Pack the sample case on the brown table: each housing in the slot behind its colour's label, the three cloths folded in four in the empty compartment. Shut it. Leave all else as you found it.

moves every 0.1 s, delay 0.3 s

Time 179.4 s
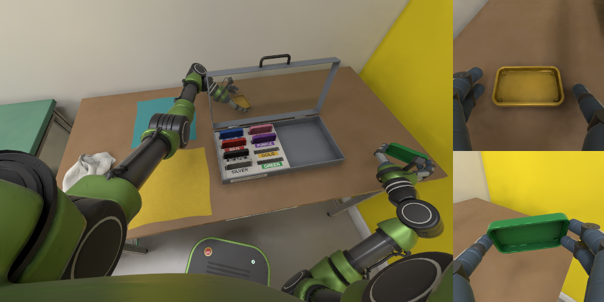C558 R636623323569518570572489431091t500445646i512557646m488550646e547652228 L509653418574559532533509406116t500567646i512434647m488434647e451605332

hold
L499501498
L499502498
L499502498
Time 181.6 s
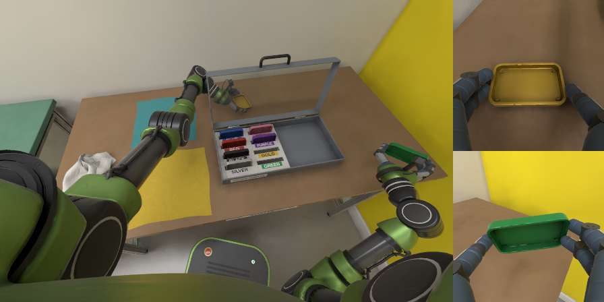C558 R636623323569518570572489431091t500445646i512557646m488550646e547652228 L509656418575559532533509406094t500556645i512447647m488443647e452603333

Li500504500
Lt500490501m500514501
hold
hold
L499495499
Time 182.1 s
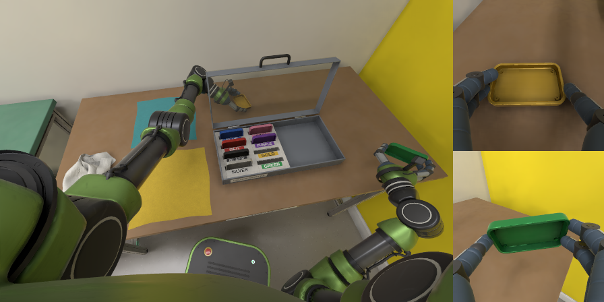C558 R636623323569518570572489431091t500445646i512557646m488550646e547652228 L509656418575559532533509406089t500554646i512454648m488443647e452603333

L497491500
L495487501
L493485501
L491485502
L489486502
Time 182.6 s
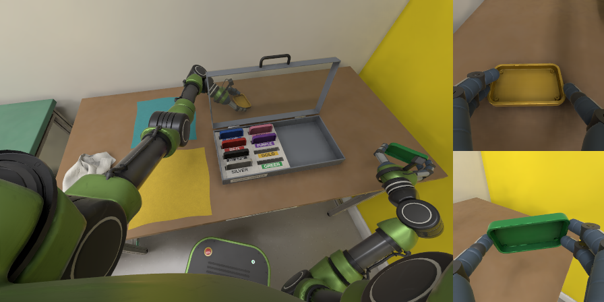C558 R636623323569518570572489431091t500445646i512557646m488550646e547652228 L509654419574559532533509406088t500554646i512455648m488443647e451604333

L489488503
L491490502
L494493501
hold
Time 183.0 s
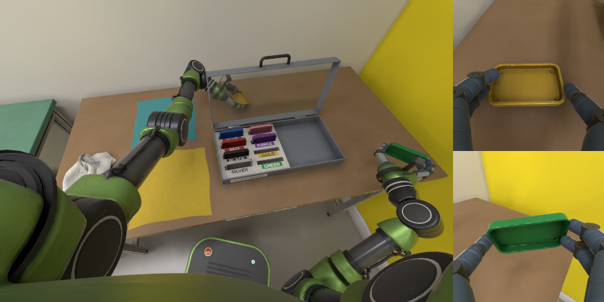C558 R636623323569518570572489431091t500445646i512557646m488550646e547652228 L506650420574559532533509406088t500554646i512455648m488443647e450603333

hold
hold
hold
R500497499 L500497498
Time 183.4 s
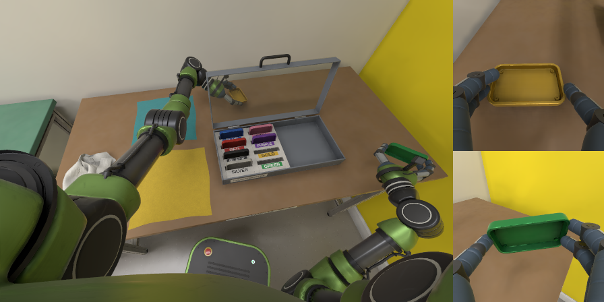C558 R636623323569518570572489431091t500445646i512557646m488550646e547652228 L504647421574559532533509406088t500554646i512455648m488443647e449602334

R500494499e501495501 L500494498e500492501
R500489499e501489500 L500489498e500486502
R499484499e500484500 L499484498e500480502
R499480499e500480500 L499479498e500477502
R499476499e501477500 L499475498e500474501
R500472499e502475501 L500471498e500473501
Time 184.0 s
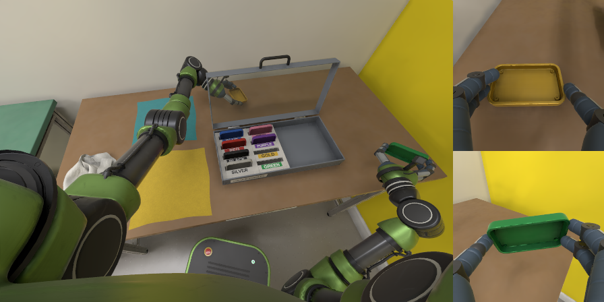C558 R636623323569518570572489431091t500445646i512557646m488550646e547652228 L504647421574559532533509406088t500554646i512455648m488443647e449602334

R500468499e503474502 L500468498e500473501
R500469499e503474502 L500469498e500472501
R499470498e502474501 L499470498e500472501
R499473498e501474501 L499472498e500471502
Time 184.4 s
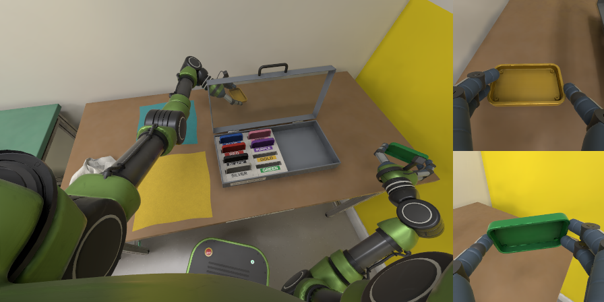C558 R636623323569518570572489431091t500445646i512557646m488550646e547652228 L504647421574559532533509406088t500554646i512455648m488443647e449602334

R499473499e501474500 L499473498e500471502
R500474499e501474501 L500473498e500471502
R500473499e501474501 L500473498e500471502
R500473499e501474501 L500472498e500471502
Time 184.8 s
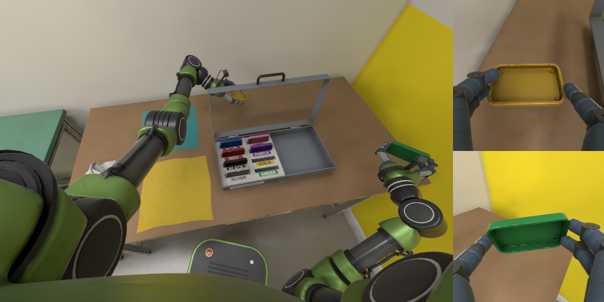C558 R636622323569518570572489431091t500445646i512557646m488550646e548652229 L504646421574559532533509406088t500554646i512455648m488443647e449603333

R499473499e501474500 L499473498e500470502
R499473499e501474500 L499473498e500470502
R499472499e501474501 L499472498e500471502
R500473499e501474501 L500472498e500471502
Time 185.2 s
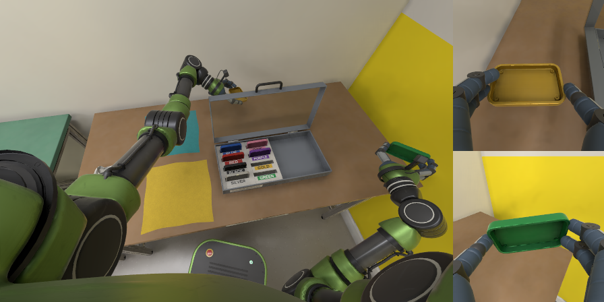C558 R636622323569518570572489431091t500445646i512557646m488550646e548652229 L504646421574559532533509406088t500554646i512455648m488443647e449603333

R500473499e501474501 L500472498e500471502
R500474498e501474500 L500473498e500470502
R499473498e501474501 L499472498e500470502
R499474498e500474500 L499473498e500470502
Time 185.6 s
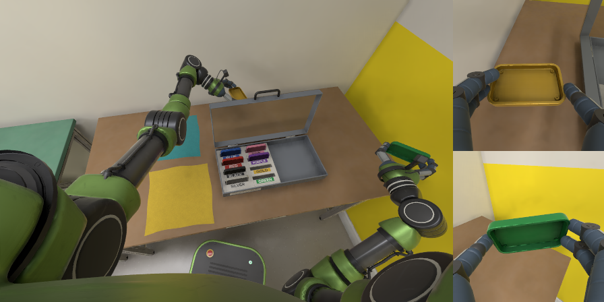C558 R636621323569518570572489431091t500445646i512557646m488550646e548652229 L504646421574559532533509406088t500554646i512455648m488443647e449603333

R499473499e501474501 L499473498e500470502
R500473499e501474501 L500473498e500470502
R500473499e502474501 L500472498e500470502
R500473499e501474501 L500473498e500470502
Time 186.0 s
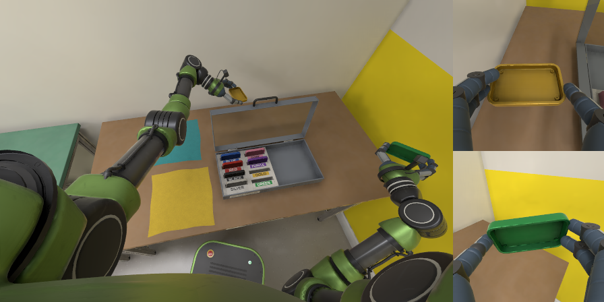C558 R636622322569518570572489431091t500445646i512557646m488550646e548652229 L504646421574559532533509406088t500554646i512455648m488443647e449603333

R499472499e501474501 L499472498e500470502
R499473499e501474501 L499473498e500470502
R499473499e501474501 L499473498e500470502
R500473498e501474501 L499472498e500470502
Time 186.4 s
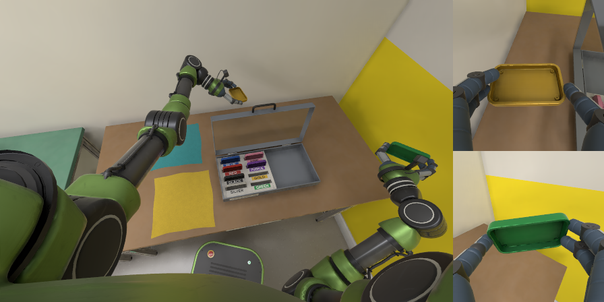C558 R636622323569518570572489431091t500445646i512557646m488550646e548652229 L504646421574559532533509406088t500554646i512455648m488443647e449603333

R500473498e501474501 L500472498e500470502
R500473498e501474501 L500472498e500470502
R499473499e501474501 L500473498e500470502
R499475499e500474500 L499474498e500470502
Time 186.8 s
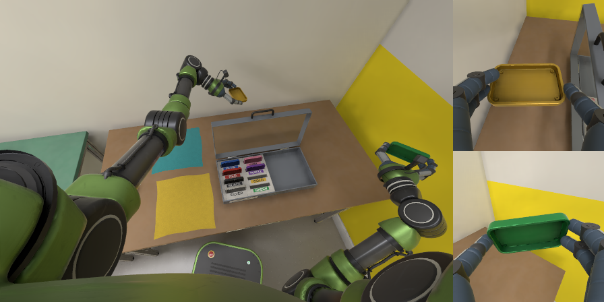C558 R636622322569518570572489431091t500445646i512557646m488550646e548651229 L504646421574559532533509406088t500554646i512455648m488443647e449602333

R499478499e499474499 L499478498e500469503
R499483499e498478499 L499482498e500473503
R499488499e499485500 L499487498e500480503
R500493499e501492500 Le500488502
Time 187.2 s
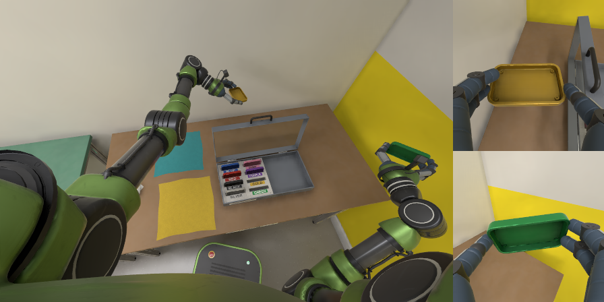C558 R636622323569518570572489431091t500445646i512557646m488550646e547651228 L504646421574559532533509406088t500554646i512455648m488443647e449602333

L500496498
hold
hold
R499498498
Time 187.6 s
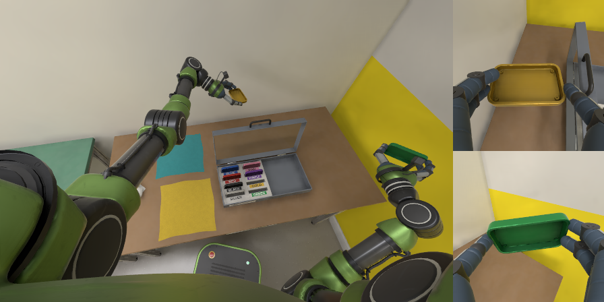C558 R636624323569518570572489431091t500445646i512557646m488550646e547652228 L504648421574559532533509406088t500554646i512455648m488443647e449602334

hold
hold
L501498496501501500500
L504498493502502500500
L509497489505504500500
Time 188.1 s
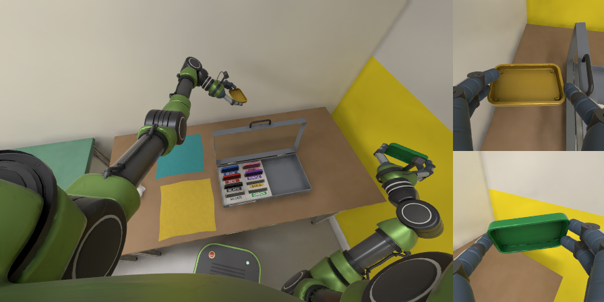C558 R636623322569518570572489431091t500445646i512557646m488550646e547652228 L504648421574559532533509406088t500554646i512455648m488443647e449603333

L514496486507506501500
L518496482508507501500
L520495478510508501500
Ri500486501m500498501 L523496473512509501500
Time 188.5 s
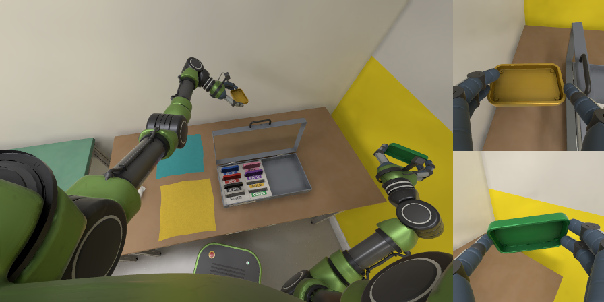C558 R636623322569518570572489431091t500445646i512557646m488550646e547652228 L506647419575558532530512405088t500554646i512455648m488443647e450605332

L525496469514510501500
L527497465515510502500
L527498463516510503500
L527500461517510504500
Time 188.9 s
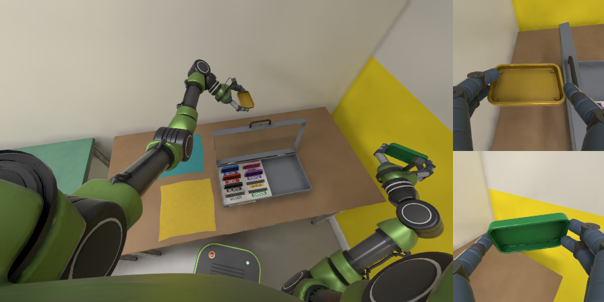C558 R636623322569518570572489431091t500445646i512557646m488550646e547652228 L514646411577555531520525405088t500554646i512455648m488443647e453614326

L525503461517510505500
L523507462517510507500
L520510464517510509500
L518514466516509511500
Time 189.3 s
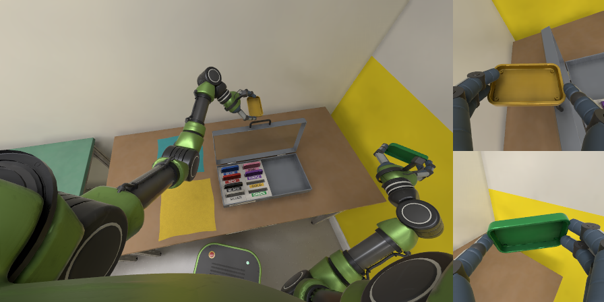C558 R636623323569518570572489431091t500445646i512557646m488550647e547652228 L523646399579552532507544411088t500554646i512455648m488443647e457625315

L515517468515509512500
L513520469513509513500
L511522470512509514500
L510524471512509515500
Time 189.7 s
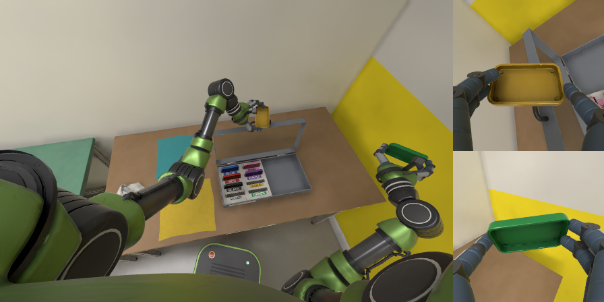C558 R636623323569518570572489431091t500445646i512557646m488550647e547652228 L531650386577555534491561422088t500554646i512455648m488443647e461633305

L509525472511508516500
L508526473510508516500t500491500m500515501
L506527473510508517500
R499499499 L505528473509508517500
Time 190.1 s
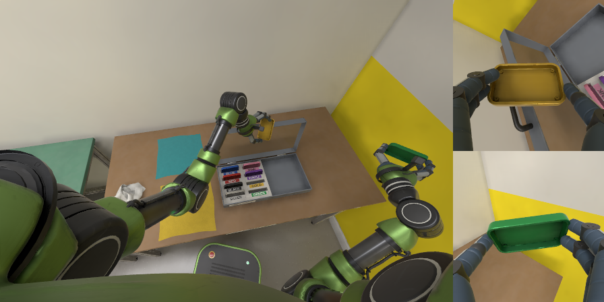C558 R636623323569518570572489431091t500445646i512557646m488550647e547652228 L535659376570562535471569434088t500554646i512455648m488443647e463638296

L504529473509508518500
L503528474508508518500
L502528474507509518500
L501526474507509518500
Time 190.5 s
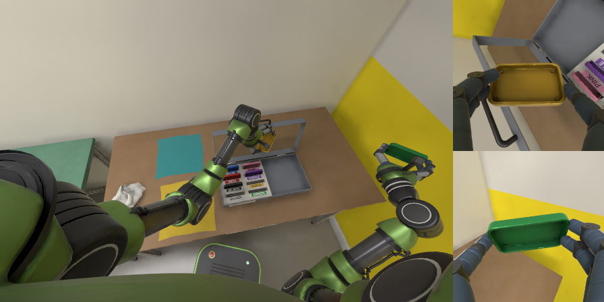C558 R636623323569518570572489431091t500445646i512557646m488550647e547652228 L538669367560572536451568446088t500554646i512455648m488443647e466641288

L501525474508509518500
L500525475508509518500
L499523476508508518500
L498523478507508518500
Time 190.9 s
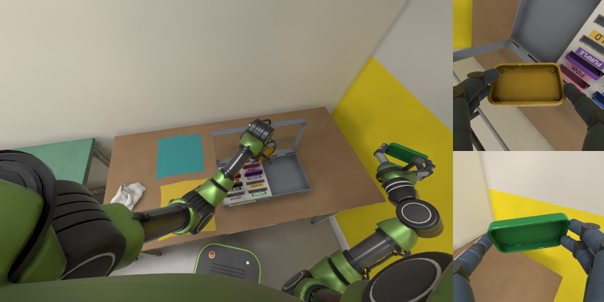C558 R636624323569518570572489431091t500445646i512557646m488550647e547652229 L538680358546580537431559458088t500554645i512455648m488443647e468643282

L497523479507507518500
L497524481507507518500
L496525483506506519500
L496525486506506519500
